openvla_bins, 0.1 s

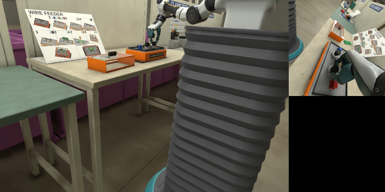R 67 -379 1236, -6 92 38, -73 22 -64, 18, tips 15 24 124, 15 70 125, 7 44 74, -10 40 66, -21 39 60. Base. Camera 1089, 6 -92 -38

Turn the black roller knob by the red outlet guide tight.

128 128 128 128 128 128 41 127 130 128 128 127 128 128 128 128 128 128 128 128 128 128 128 128 128
